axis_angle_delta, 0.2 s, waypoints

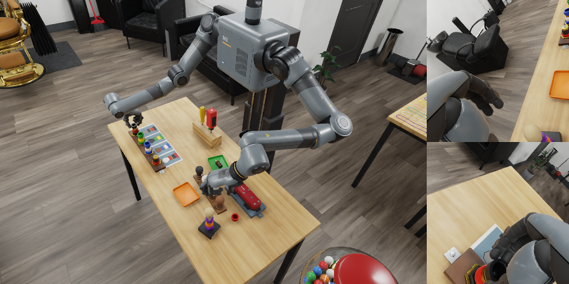R 511 -391 86, 11 3 -99, -97 -22 -11, 31, tips 16 23 123, 25 68 124, 6 72 124, -14 42 57. L 470 370 288, 0 0 -100, -76 65 0, 58, tips 17 -10 124, 27 -84 125, 6 -85 125, -13 -40 66. Base. Camera 814 811 1064, -42 -59 -69, -82 57 1

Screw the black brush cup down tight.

right position: 0.0 -0.1 0.0; rotation: -0.01 -0.01 1.00 24.7; gripper: 4.5; thumb: 0.0 -0.7 0.0; index: 0.1 0.8 0.0; middle: 0.0 0.6 0.0; ring: 0.0 -0.2 0.7
left position: 0.0 0.0 0.0; gripper: 5.8; thumb: 0.0 0.0 0.0; index: 0.0 0.0 0.0; middle: 0.0 -0.1 0.0; ring: 0.0 0.0 -0.1
base: 0.0 0.0 0.0
